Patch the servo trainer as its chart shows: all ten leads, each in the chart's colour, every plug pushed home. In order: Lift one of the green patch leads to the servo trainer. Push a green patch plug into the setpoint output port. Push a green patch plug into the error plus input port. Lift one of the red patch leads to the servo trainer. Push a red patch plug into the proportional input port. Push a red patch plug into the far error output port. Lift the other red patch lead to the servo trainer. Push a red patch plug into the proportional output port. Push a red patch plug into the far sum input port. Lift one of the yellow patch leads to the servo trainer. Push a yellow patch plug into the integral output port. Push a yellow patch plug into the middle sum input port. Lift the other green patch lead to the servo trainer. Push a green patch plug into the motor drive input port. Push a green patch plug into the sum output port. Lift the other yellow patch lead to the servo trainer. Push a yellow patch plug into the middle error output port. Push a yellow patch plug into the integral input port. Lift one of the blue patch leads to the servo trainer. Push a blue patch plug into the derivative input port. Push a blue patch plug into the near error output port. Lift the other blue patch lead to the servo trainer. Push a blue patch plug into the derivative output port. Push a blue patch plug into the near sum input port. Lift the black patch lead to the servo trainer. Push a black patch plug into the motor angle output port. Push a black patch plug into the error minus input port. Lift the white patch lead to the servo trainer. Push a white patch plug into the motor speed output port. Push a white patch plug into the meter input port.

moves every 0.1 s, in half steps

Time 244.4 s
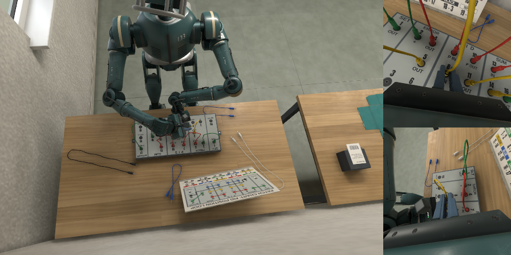C570 R509762344561575526526512404010e417741373 L501798347520575437405499469016e560731387

L502504501
R500498500 L501498498
R498496499 L499496502
R489488494 L496488509
R479476492500500500518 L494476521500500500484e500484497
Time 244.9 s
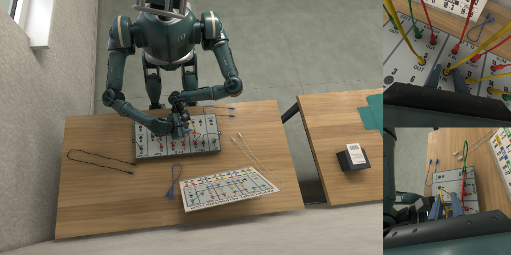C570 R508760344561575526526512404021e416740373 L501796348520575437405499469030e560731387

R465460486e478474496 L493462532501502498500e501476496
R456450485502504501500 L496454542504506495500e500470497
R450452487501514508500 L506454542510514490500
R448464496501524516500 L517462540518524483500
R445476503500538523500 L530470540524536478500
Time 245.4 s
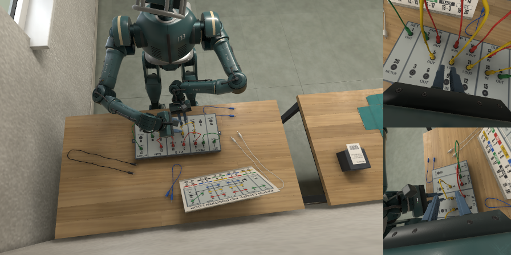C570 R496750341559578520515514402038e408733372 L501786358519578441402508480014e563722387

R442484511501550526500 L537476541528542476500
R442490514499556524500 L541478539528546476500
R439494514499560522500 L543480540528548476500
R439498514497562518500 L544486541528548479500e546460532
R439498514494560515500e447476520 L544492541528548479500
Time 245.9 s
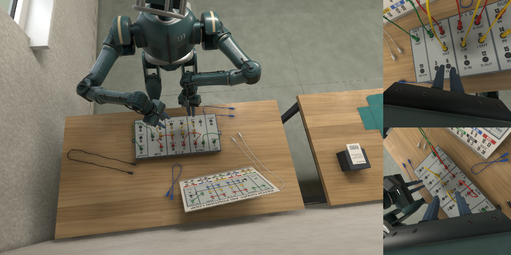C570 R479747345544589489457510410038e392727376 L513780370513589456409529531014e576711394

R439498514492560511500e448476523 L546498542527550481500
R439494514490562507500 L545500544526552485500
R438494516489562504500 L545502544525552486500
R440490513487558500500 L545502544524554488500
R452492511487548498500 L543510543526554489500
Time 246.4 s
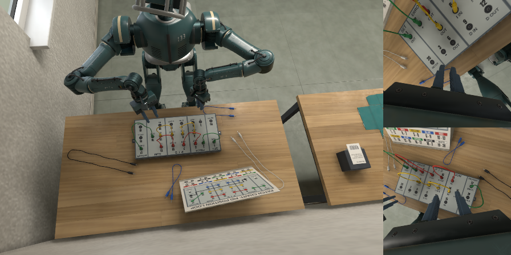C570 R463745349526588461416500445038e380723383 L525780382508596473440526576014e590707406

R466494509490534497500 L543516540524554491500
R482496504497518498500 L541524539523556492500
R494498501 L538530539522556494500
L537536538522556497500
L535538537521554498500
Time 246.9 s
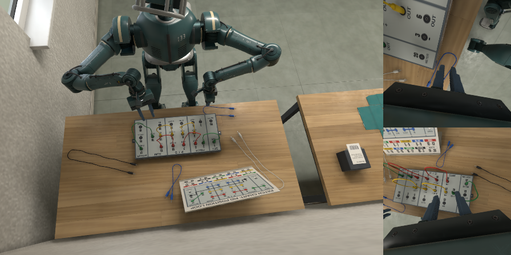C570 R459744350523587455410500456038e377722385 L536788392503599490487510599014e601710418

L531540531519550502500e522514534
L527544528516542502500e515514524
L518550519510530503500e507518510
L512554511506518502500e500520497
L505548504e498528493
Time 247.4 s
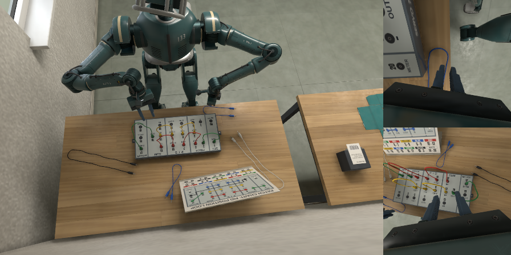C570 R459744350523587456410500455038e377722385 L541799398500600500515500599014e604714423

L500536500e500536497
L500518500e502524501
hold
hold
hold
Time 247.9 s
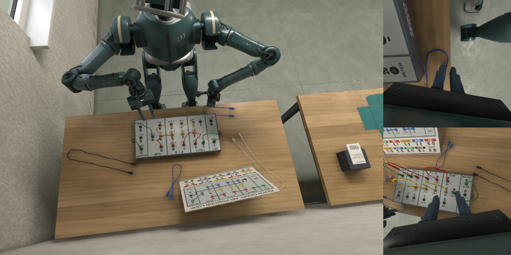C570 R459744350523587456410500455038e377722385 L541804398500600500516500599014e605719423

hold
L500504500
L500508500500498500500
L500512500500496500500
L500512500
L500510500499498502500
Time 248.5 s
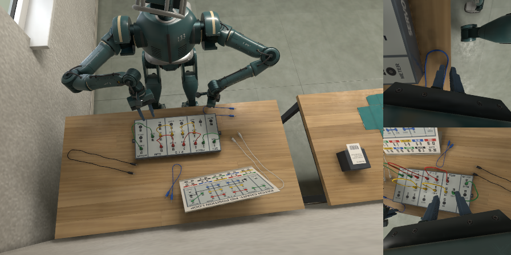C570 R459744350523587456410500455038e377722385 L541806398500600500514500599014e604720422

L500510500
L500510500500498500500
L500510500
L500510500
L500510500
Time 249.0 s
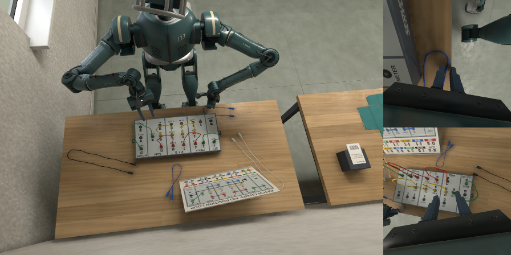C570 R459744350523587456410500455038e377722385 L541809398500600500513500599014e604722422

L500508500
L500508500
L500510500
L500500500
hold
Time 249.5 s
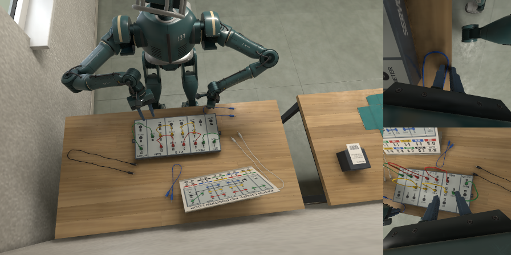C570 R459744350523587456410500455038e377722385 L541810398500600500513500599014e604722422

hold
hold
hold
hold
L500500500500500500492
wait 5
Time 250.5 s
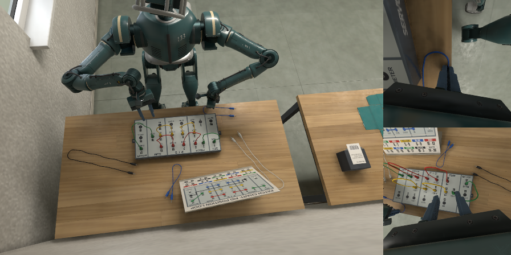C570 R459744350523587456410500455038e377722385 L541810398500600500513500599003e604722422

L505492496500498500500
L509484494
L516474492502498501500
L520466490502496501500
L525458486502496501500
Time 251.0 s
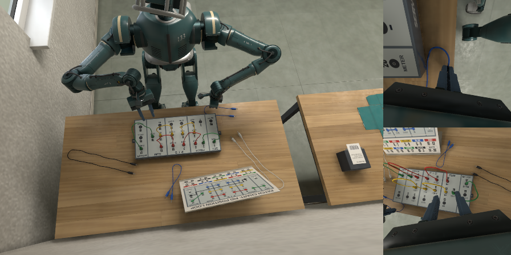C570 R459744350523587456410500455038e377722385 L544805396499600500511500599003e606720426

L531450486503496502500
L536440482503494502500
L542432481503492502500
L548422476503492502500
L552414474503492502500
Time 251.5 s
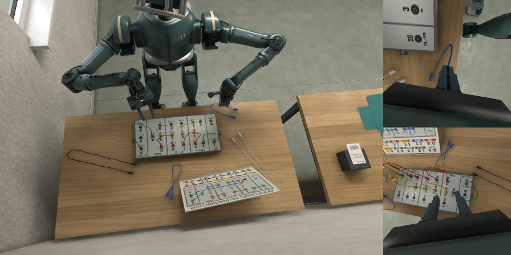C570 R459744350523587456410500455038e377722385 L556785390496600503504497600003e611715438

L552410474506492502500
L552412474506492502500e503476522
L545412474505492504500
L535410477503490502500
L522412477504490501500
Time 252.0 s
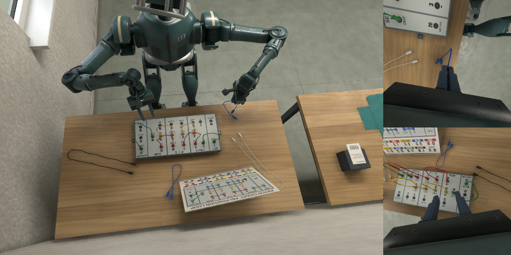C570 R459744350523587456410500455038e377722385 L567761384492600506496494600003e612710444

L510412477506492502500
L497414480506492502500
L486414482504492501500
L472420481504492501500
L456426482505492504500e476454462
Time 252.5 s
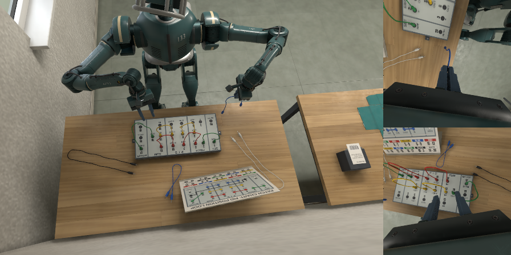C570 R459744350522587456410500455038e377722385 L564738379489599510489489599003e608702436

L440432483505490504500
R503502502 L429442484504490501500
R516504512498500499500 L418452483504492501500
R532506527497498498500 L413460482505492504500
R555508544494496498500 L410470482505492504500e452462451
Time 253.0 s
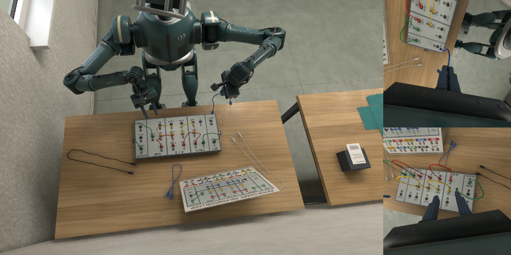C570 R464745354524586454411500455038e379722383 L543724374486598514482484597003e598690423

R570510553492496497500 L408480483505492504500e448464453
R577512558491496496500 L402492481505492504500e443470449
R572516557492498494500 L400502480503492502500
R563532550492498494500 L406510482503492502500
R554552541491496496500 L415512483503492502500
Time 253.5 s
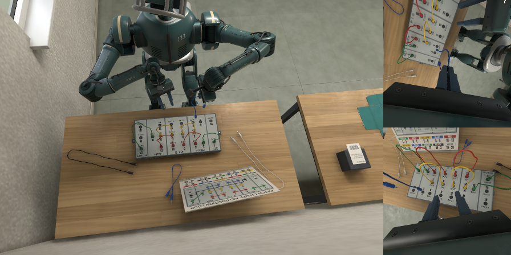C570 R482750367528582449412500453038e397724374 L520723370484597516476480595003e583683410

R546570535491496496500 L426512485503494502500e451492465
R541580529492496494500 L435512486503494502500e456492472
R534578518494496495500 L447512490e465498476
R529570505495496496500 L456512492502496501500e472500481
R522550494 L468510493
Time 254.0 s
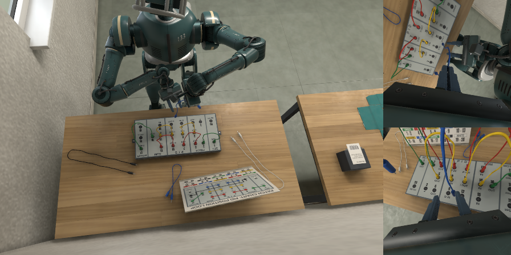C570 R493771373532577444414500450038e406736373 L502727366482597518471477593003e572682402

R513532490 L478508496500498503500
R506516492 L490504497
R502504497
hold
hold
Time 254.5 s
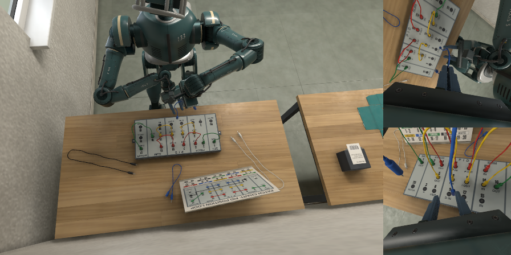C570 R494774372533577444414500449038e407738374 L500728365480596518471476593003e570682400

hold
hold
R502500501
hold
hold
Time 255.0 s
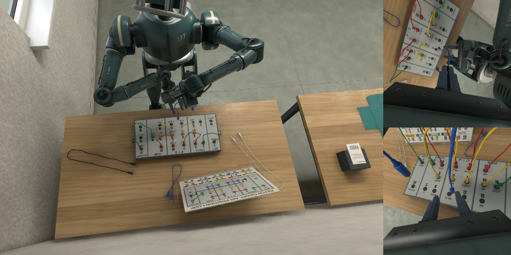C570 R494774372533577444414500449038e407738374 L500728365480596518471476593003e570682400

hold
hold
hold
hold
hold
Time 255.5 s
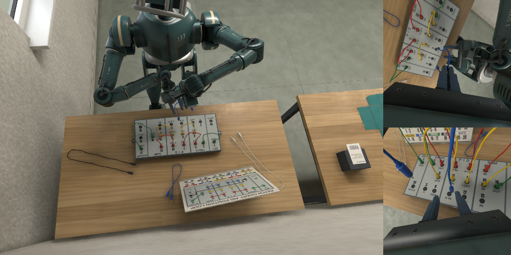C570 R494774372533577444414500449038e407738374 L500728365480596518471476593003e570682400

hold
hold
R500498500
hold
hold
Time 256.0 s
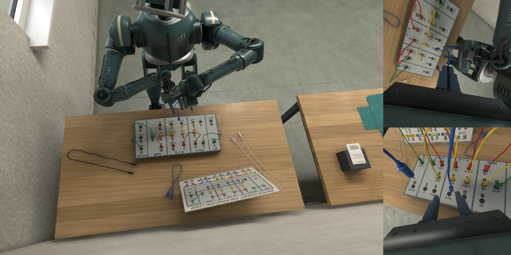C570 R494774372533577445414500449038e407738374 L500728365480596518471476593003e570682400

R494502485505500504492
R489504472511500506500
R496516469509500504500
R506528475
R512534477
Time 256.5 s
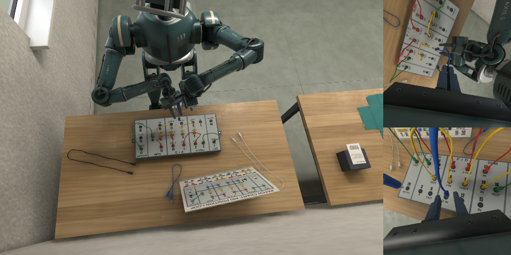C570 R494777366530580449414500449030e405738374 L500728365480596518471476593003e570682400

R513532480
R508522489e506502499
Re504496498
hold
R499500502502500501470
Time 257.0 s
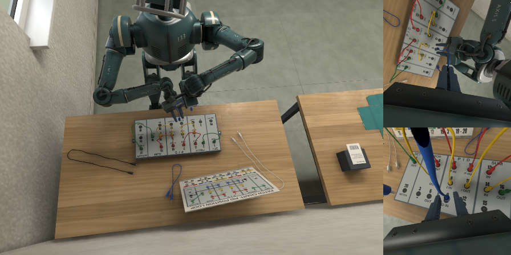C570 R495782363530580449414500449030e406740374 L500728365480596518471476593003e570683400

hold
hold
hold
hold
hold
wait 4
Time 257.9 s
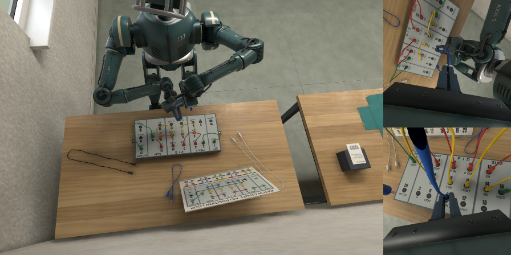C570 R495782363530581449414500449012e406740374 L500728365480596518471476593003e570683400

R506518502497500498500 L502514501
R512536504495500496500 L505528504
R515544506495500496500 L508534503
R514540508495500496500 L507532500500500500500
R508532506 L506532502e506506499
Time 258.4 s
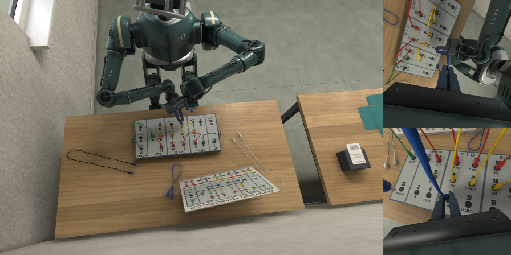C570 R498789364531578447414500449012e408746376 L501733366480596518471476593003e572686400

R502524501 L506534502
R500518500 L506532502
R500518500 L506532502
R500512500 L506532502
L505532504
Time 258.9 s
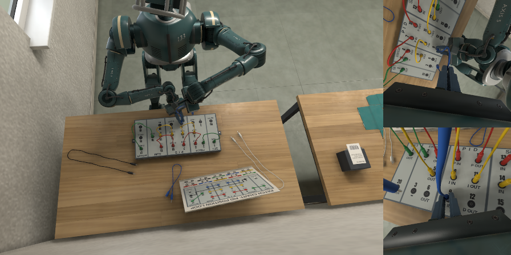C570 R498795365532578446414500449012e408748377 L503742367481596519471476593003e574689400

L504520501
hold
hold
hold
R500512500
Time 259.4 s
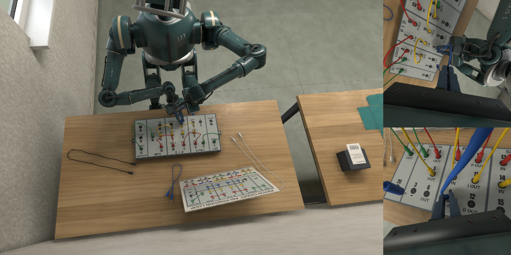C570 R498795365532577446414500449012e408748377 L504745367481596519471476593003e575690400

R498520499
R498526499 L500500500
R498528499
R498526499
hold
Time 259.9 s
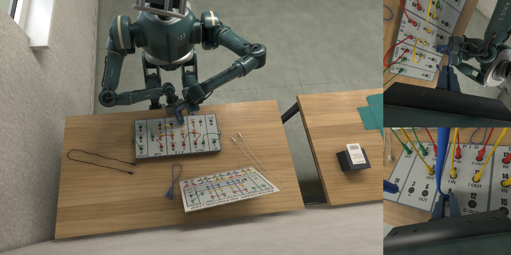C570 R498797364533577445414500449012e407750378 L503745367481596518471476593003e575690400

hold
R497512500e501496498
R497506500504500501518e500492497
R497504500
hold
hold
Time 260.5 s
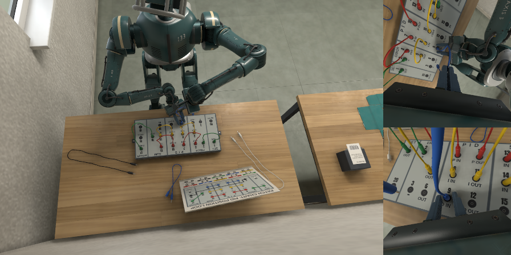C570 R498798365533578446414501449030e407749377 L504745367481596519471476593003e575690400

R500496503
R496488509
R492474517499500502508
R489460524 L503502500
R493448532498500499500 L507506498
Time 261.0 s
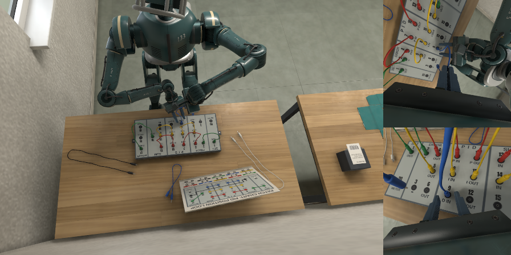C570 R497793368532578446414500449038e407748377 L504745367481596518471476593003e575690400

R508440529 L512510494
R528436526e548474483 L513512492
R546434519499500502500e567470481 L516514492
R554436515497500500500e574472485 L515512494
R548448513e564478491 L512510494
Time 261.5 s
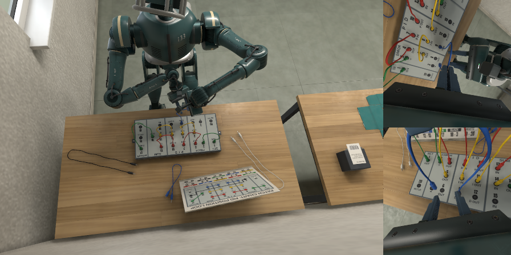C570 R505776374533577445414500449038e419741373 L507749365480596519471476593003e577692400

R536462509 L506508495
R518480503 L504504498
hold
R500500500 L500500500
hold
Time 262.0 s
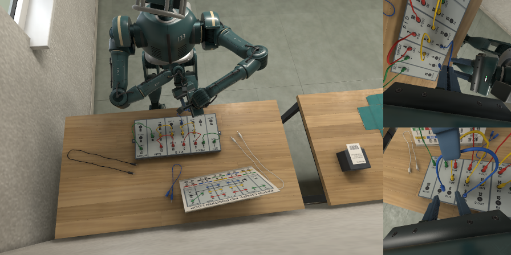C570 R509770376533577444414500449038e425739372 L508750364481596518471476593003e578693400

hold
hold
hold
hold
hold
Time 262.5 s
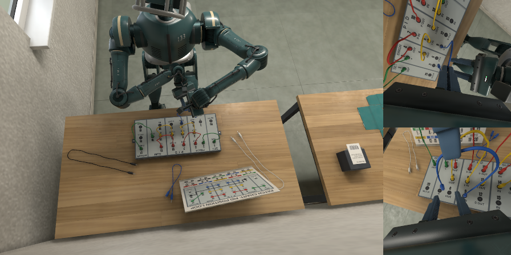C570 R509771376533577445414500449038e425739372 L508750364481596518471476593003e578693400

hold
R521506488505500504496
R540514477511500506492
R538524473509500504500
R525534474
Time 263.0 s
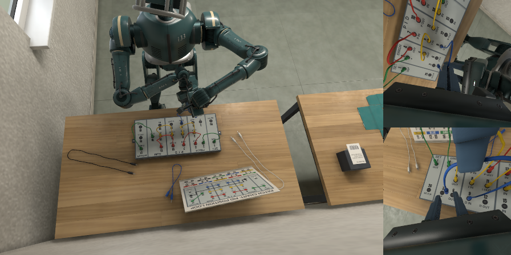C570 R516774372530580449414500449030e430740373 L508750364481596518471476593003e578693400

R516538475
R514538478500500500500
R508522486
R502508494
hold
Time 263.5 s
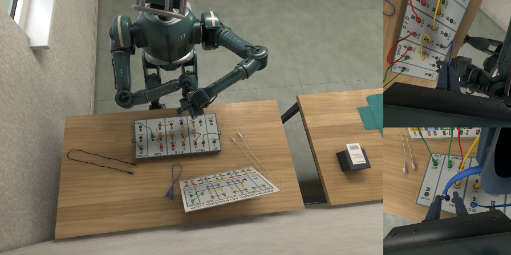C570 R518781367530580449414500449030e430743374 L508750364481596518471476593003e578693400

R500500500500500500470
hold
hold
hold
hold
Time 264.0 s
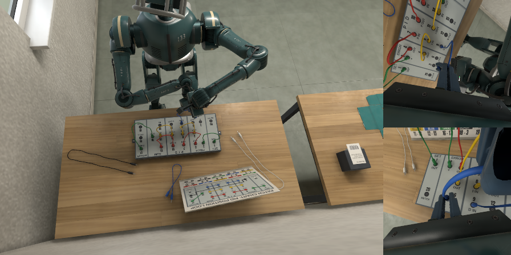C570 R518781367530580449414500449012e430743374 L508750364481596518471476593003e578693400

hold
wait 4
R493522500 L497516498
R487544498498500499500e482516504 L495530494e493508492
R484554495497500498500e478520506 L495538494e492510491
R486550495497500498500e480522507 L495536494
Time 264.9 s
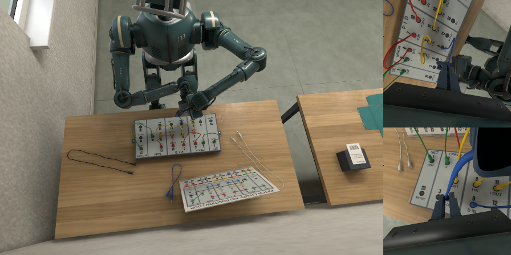C570 R517786367530580448414500450011e427746375 L508754363481596519471476593003e577694399

R491540498e488518506 L495534494
R497528500 L494534491
R500524500 L493534492
R501518498 L495536494
R500510500 L495536494
